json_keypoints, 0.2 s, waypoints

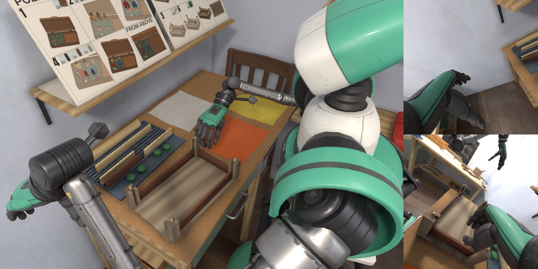R 355 -177 920, 2 26 -97, 29 92 26, 25, tips 15 27 125, 21 67 126, 4 67 126, -12 67 121, -27 70 109. L 522 321 1111, 0 0 -100, -100 0 0, 96, tips 15 12 123, 21 -106 124, 4 -106 125, -13 -107 122, -28 -104 102. Base. Camera 146 525 1585, 25 -72 -65, -94 -33 0
{"right": {"points": [352.5, -208.6, 1035.5, 348.8, -198.1, 913.9, 362.0, -156.5, 925.5], "thumb": [15.1, 26.8, 124.6], "index": [21.1, 66.6, 125.6], "middle": [4.0, 67.2, 125.6], "ring": [-12.0, 67.3, 121.3], "little": [-27.2, 69.6, 109.5]}, "left": {"points": [521.2, 321.3, 1231.0, 463.5, 321.6, 1110.9, 579.5, 321.4, 1111.2], "thumb": [15.0, 12.0, 123.1], "index": [21.1, -105.7, 124.2], "middle": [4.0, -106.2, 125.3], "ring": [-12.6, -106.9, 121.5], "little": [-28.2, -104.4, 102.2]}, "base": [0.0, 0.0, 0.000]}

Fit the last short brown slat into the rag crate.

{"right": {"points": [361.4, -200.8, 1036.5, 359.7, -186.9, 916.1, 372.2, -155.3, 924.6], "thumb": [15.1, 32.8, 124.6], "index": [21.1, 60.6, 125.6], "middle": [4.0, 61.2, 125.6], "ring": [-12.0, 63.3, 121.3], "little": [-27.2, 64.6, 109.5]}, "left": {"points": [521.5, 321.4, 1231.0, 463.8, 321.7, 1110.8, 579.8, 321.5, 1111.1]}, "base": [0.2, -0.1, 0.000]}
